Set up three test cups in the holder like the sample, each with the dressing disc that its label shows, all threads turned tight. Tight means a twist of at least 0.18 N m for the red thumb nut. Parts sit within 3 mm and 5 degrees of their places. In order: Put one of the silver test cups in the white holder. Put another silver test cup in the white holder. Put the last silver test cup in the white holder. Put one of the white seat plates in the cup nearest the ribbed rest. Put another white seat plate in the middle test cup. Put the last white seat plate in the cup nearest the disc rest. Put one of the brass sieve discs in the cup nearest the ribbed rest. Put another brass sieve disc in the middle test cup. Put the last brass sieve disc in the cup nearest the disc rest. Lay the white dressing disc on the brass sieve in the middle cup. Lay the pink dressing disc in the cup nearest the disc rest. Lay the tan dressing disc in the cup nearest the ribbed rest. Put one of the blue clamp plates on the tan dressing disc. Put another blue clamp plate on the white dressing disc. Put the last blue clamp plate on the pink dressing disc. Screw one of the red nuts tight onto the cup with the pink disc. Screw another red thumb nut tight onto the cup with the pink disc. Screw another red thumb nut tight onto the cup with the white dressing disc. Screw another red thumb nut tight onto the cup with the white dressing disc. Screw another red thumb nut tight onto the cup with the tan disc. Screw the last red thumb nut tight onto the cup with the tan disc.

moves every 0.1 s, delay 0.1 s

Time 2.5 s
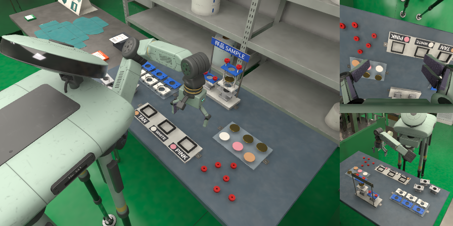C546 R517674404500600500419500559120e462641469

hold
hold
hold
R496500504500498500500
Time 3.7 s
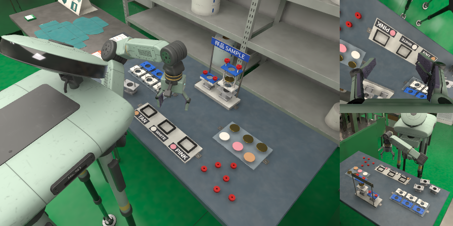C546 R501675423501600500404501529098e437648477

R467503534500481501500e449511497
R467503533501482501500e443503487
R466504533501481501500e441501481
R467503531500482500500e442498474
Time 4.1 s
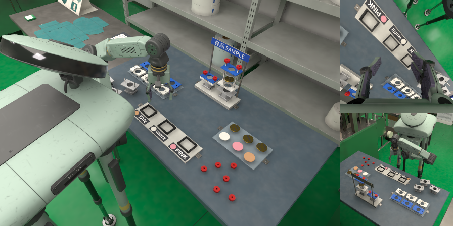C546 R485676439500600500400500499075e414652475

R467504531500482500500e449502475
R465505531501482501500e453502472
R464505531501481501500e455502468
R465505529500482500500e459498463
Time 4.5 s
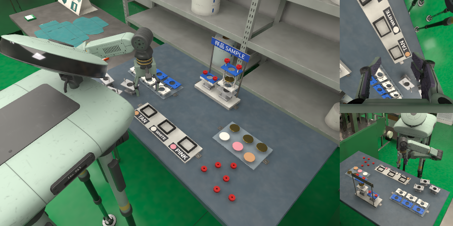C546 R470678452500600500404500471075e390653464

R464506530500482500500e463497462
R464507529501482501500e470503469
R463507529501481501500e473502468
R463508528500482500500e476498465
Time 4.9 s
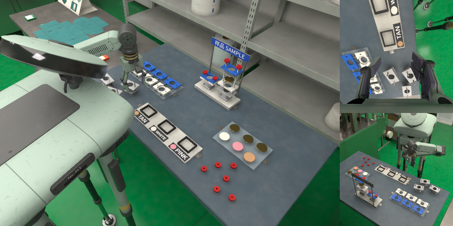C546 R455681465500600500415500447075e374654449

R463509527500482500500e480501470
R462511527501482501500e483508478
R462513527501481501500e485508480
R461516527501481501500e487498473
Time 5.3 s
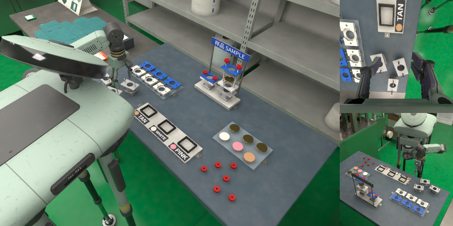C546 R439685476500600500433500426075e365656437

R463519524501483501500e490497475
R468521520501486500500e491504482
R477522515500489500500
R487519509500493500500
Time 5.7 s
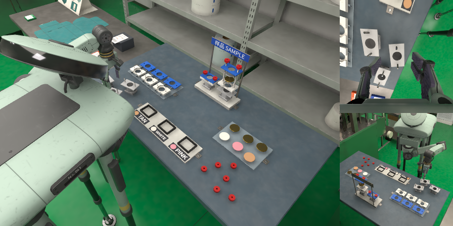C546 R424694486501600499452500412075e360657427

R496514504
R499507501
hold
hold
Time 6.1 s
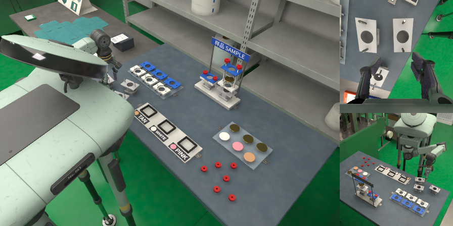C546 R421698487500600500456500410076e359660426

R505499495
R511499489500499500500
R518498482
R522498478500498500500
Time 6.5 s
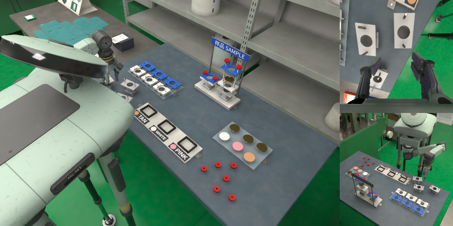C546 R424698484500600500457500410075e359659426

R519500481
R511502488500499500500
R505502494
R502501498
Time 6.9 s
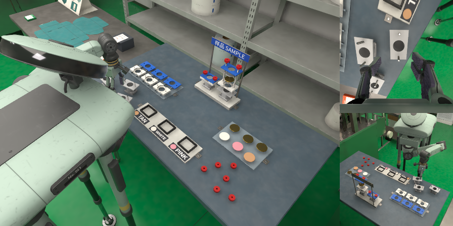C546 R431698477500600500458500409075e360657426

hold
hold
R505499496
R510499492
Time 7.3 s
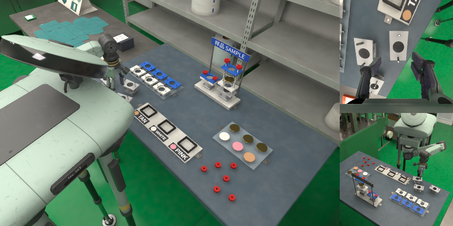C546 R432698477500600500458500409075e360657426

R511500491500501500500
R509501492
R505501495
R502500499
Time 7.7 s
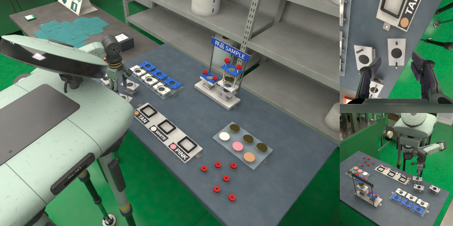C546 R436698474500600500457500410075e361655426

hold
hold
R500504500e500498498
R500510500
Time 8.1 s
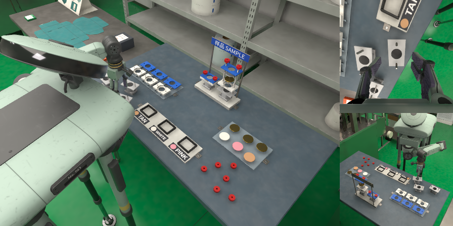C546 R436698474500600500457500410075e361655427

R500517500
R500522500
R500523500
R500520500
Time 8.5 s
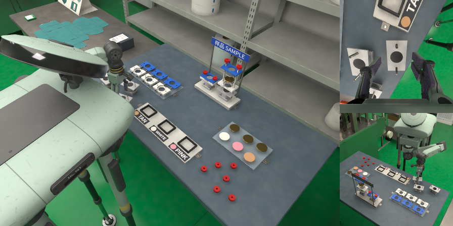C546 R436706474500600500457500409076e360657427

R500515500
R500509500
R500505500
hold
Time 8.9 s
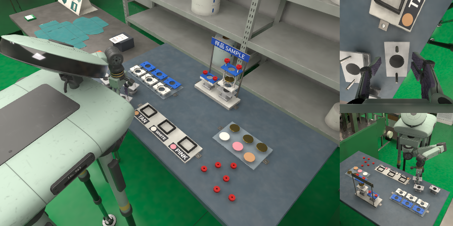C546 R436712474500600500457500410076e359660427

hold
R500499500500500500474
hold
hold
hold
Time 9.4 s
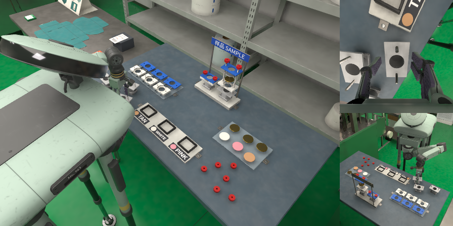C546 R436712474500600500457500410072e359660427

hold
hold
hold
hold
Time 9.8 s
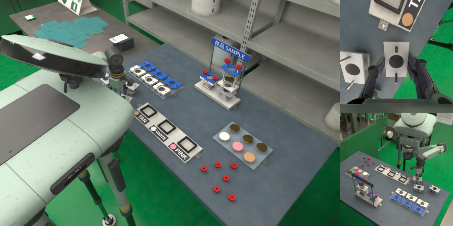C546 R436712474500600500457500410053e359660427

R500500500500500500495
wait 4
R500494499
R503488497
R513482491500503500500
R524478484500505500500
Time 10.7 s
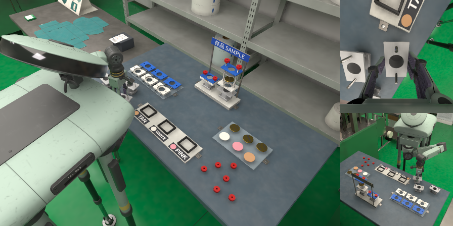C546 R436710473500600500457500410053e359659427

R533480478500506500500
R539485474500508500500e518492529
R543489471500509500500e523493535
R543493471500508500500e527495539
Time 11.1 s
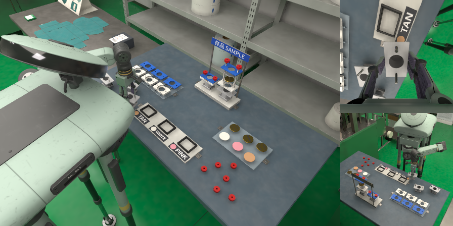C546 R450702464500600500449500414053e365654435

R544494471499508500500e532498544
R544496471499509499500e539504549
R543499471500508499500e543499543
R543501470500508499500e549499542
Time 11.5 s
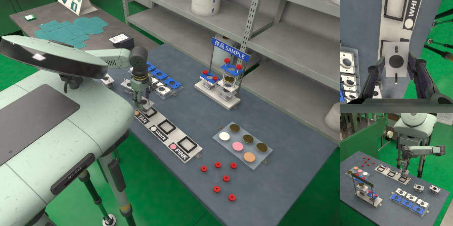C546 R468699452499600500439500421053e379652453

R544503470499509499500e556502542
R541505473499508499500e557503535
R535508477499507500500e551502526
R528511481500505500500e545510523
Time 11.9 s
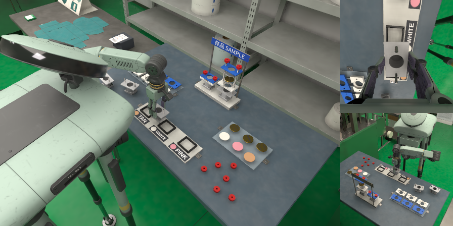C546 R486700440500600500430500429053e402651470

R517512489500503499500e529513516
R508510495
R502505498
hold
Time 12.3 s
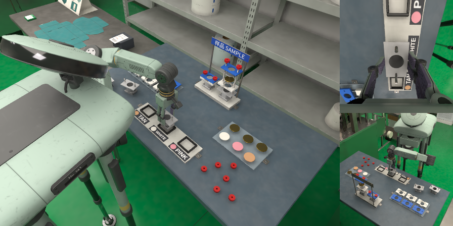C546 R494705434500600500426500433053e415655476

hold
hold
R499500500
R498501500
R498502499
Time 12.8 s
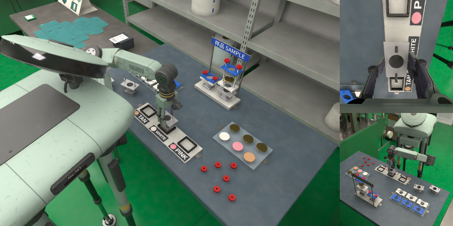C546 R494706434500600500426500433053e415655476

R499503499
R499504500
R500505500
R500505500
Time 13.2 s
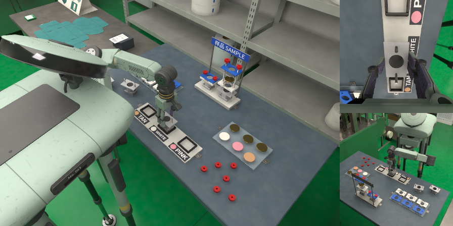C546 R494707434500600500426500432053e415656477

R500505500
R500503500
R500502500
R500502500
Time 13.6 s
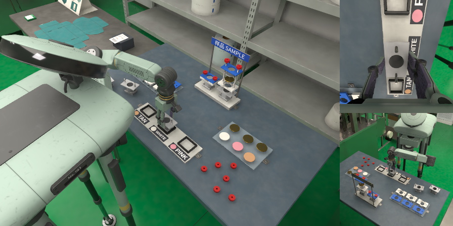C546 R494709434500600500426500433053e414656477

hold
R500500500500500500512
hold
hold
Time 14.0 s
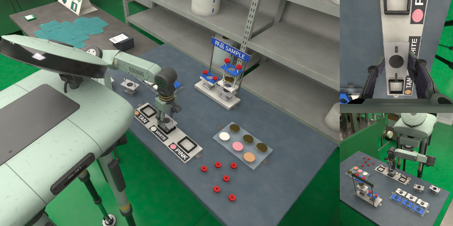C546 R494710434500600500426500433053e415657477

hold
hold
hold
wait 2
R499494501
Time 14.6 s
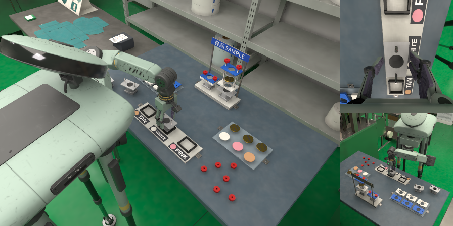C546 R494710434500600500426500433066e415657477

R497487504500500500510
R491480513500499500500
R483476522500497500500
R476477532500496500500
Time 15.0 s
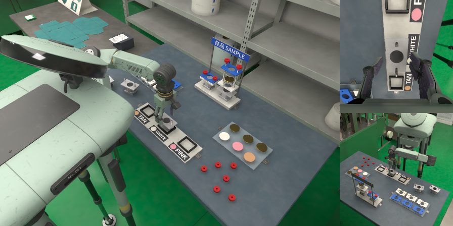C546 R492705436500600500426500432071e412656476

R472482537500496501500e462510487
R469487540500496501500e457501478
R468490541500495500500e459499474
R468492542501495500500e462495471
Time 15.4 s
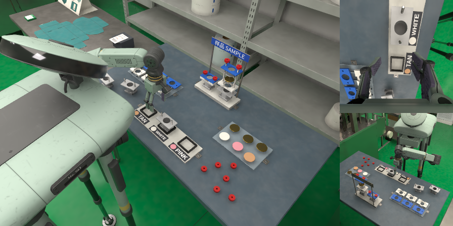C546 R480697451500600499431500428076e395660470

R468495543501495501500e469499475
R468496543501495501500e473497476
R468498543500495501500e477496477
R468499543501495501500e482499482
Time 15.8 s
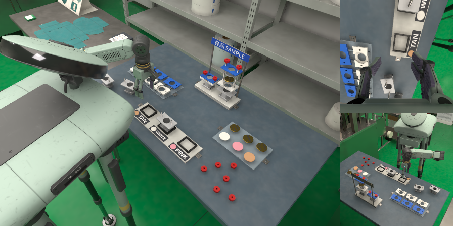C546 R467694469500600499436500423076e381659459

R468502542501495500500e485499483
R468503543501495500500e488494483
R469504542501495501500e492497489
R474506535501496501500
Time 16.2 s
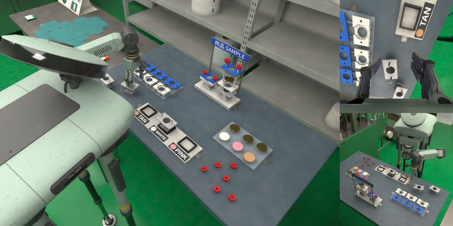C546 R452694488501600499442500418076e374658451

R478508530501497500500
R486508520501498500500
R492508511
R497505504
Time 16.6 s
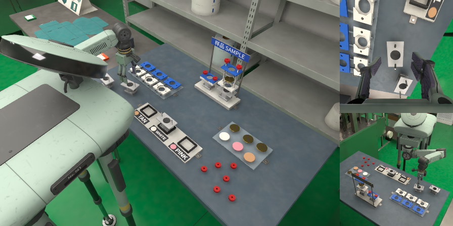C546 R443697500501600499446500416076e372661450

hold
hold
R501505500
R501510500
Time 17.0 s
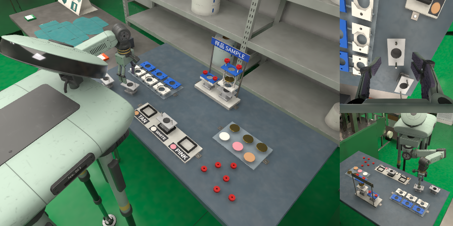C546 R442698501500600500446500416076e371662450

R501517500
R501522500
R501523500
R500520500
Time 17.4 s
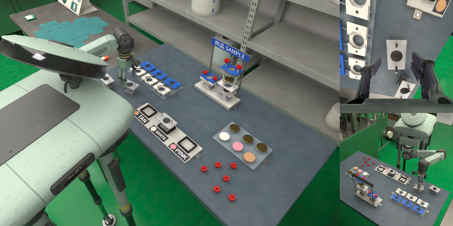C546 R442705501500600500446500416076e371665450

R500515500
R500510500
R500505500
hold
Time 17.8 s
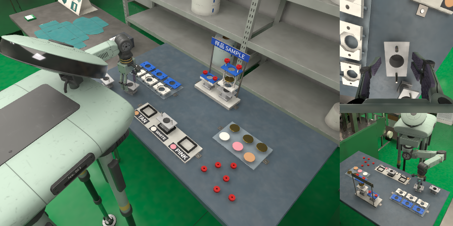C546 R443712501500600500446500416076e370668451

hold
R500500500500500500472
hold
hold
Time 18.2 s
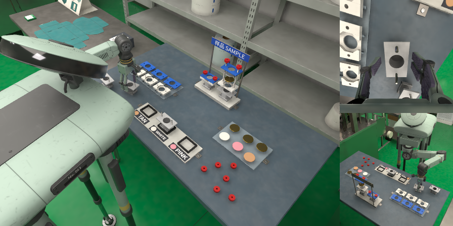C546 R443712501500600500446500416074e369668451

hold
hold
hold
hold
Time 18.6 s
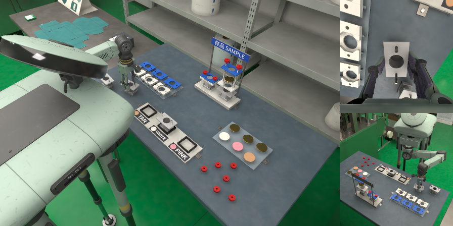C546 R443712501500600500446500416053e370668451

hold
R500500500500500500493
R500500500500500500504
hold
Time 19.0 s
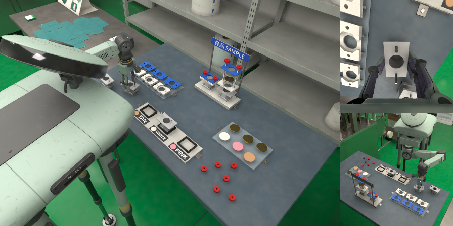C546 R443712501500600500446500416053e370668451

hold
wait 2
R501494499
R502489496
R509485487500502500500
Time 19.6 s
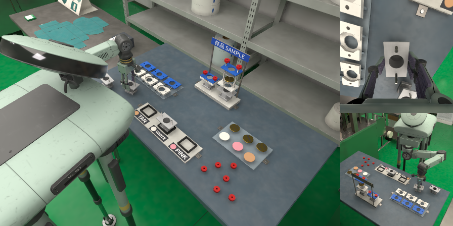C546 R443711501500600500446500416053e370668451

R516484476500505500500
R523485466500507500500
R526489460500507500500
R529492457499508500500
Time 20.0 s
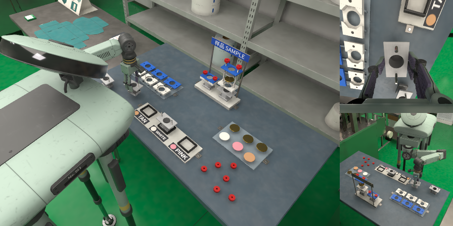C546 R450705489500600501440500420053e371664450

R529493456499508500500
R529496457499508500500e512486507
R528498457499508500500
R524502463499507500500
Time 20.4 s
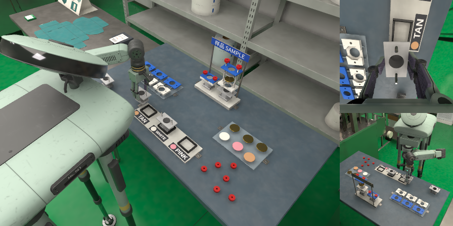C546 R463703471499600500431500427053e375659453

R520505470499506499500
R513507481499504499500
R507507490
R503505497
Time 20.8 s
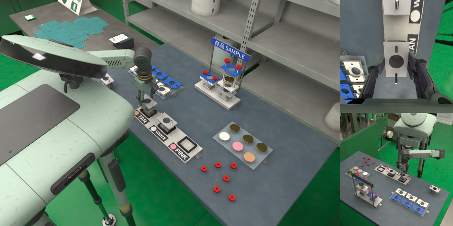C546 R470705460500600500426500433053e380656457

hold
hold
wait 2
R499501500
R499502499
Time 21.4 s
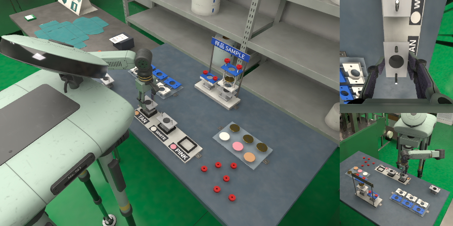C546 R470706460500600500426500433053e381657457

R500503499
R500504500
R500505500
R500505500
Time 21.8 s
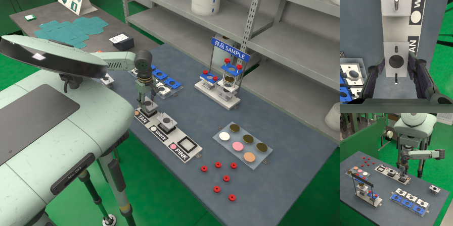C546 R470708460500600499426500433053e380657457

R500505500
R500504500
R500502500
R500501500
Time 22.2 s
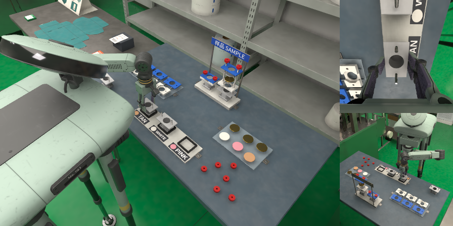C546 R470710460500600500426500433053e380658458

hold
R500500500500500500513
hold
hold
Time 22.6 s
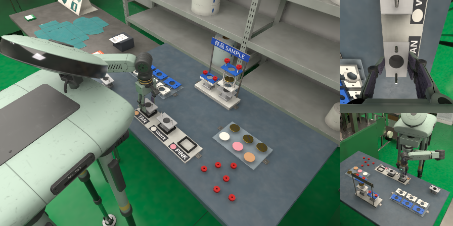C546 R470710460500600500426500433055e380658458

hold
hold
hold
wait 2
R499494500
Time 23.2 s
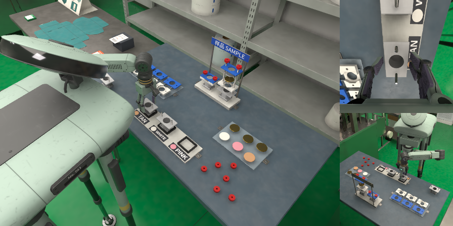C546 R470710460500600500426500433066e380658458

R497486502500500500509
R491477508
R483470516500501500500
R473471524
